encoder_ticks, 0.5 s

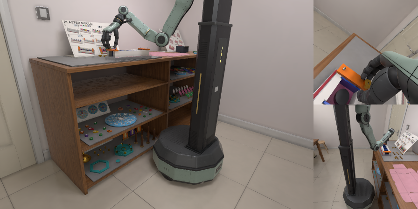R joints -32 22 107 30 -102 -41, 474 381 982, 1 1 -100, 7 100 1, 35, tips 20 32 149, 31 81 150, 9 91 152, -14 49 79. Torso joints 678. Base. Camera -677 1174 1045, 62 -70 -35, -74 -67 2
1683,2295,3260,2392,889,1582,35,20,32,149,31,81,150,9,91,152,-14,49,79,678,0,0,2048

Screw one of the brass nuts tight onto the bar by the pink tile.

1699,2304,3244,2395,885,1571,22,19,31,149,31,80,150,7,74,147,-14,49,79,677,0,0,2048
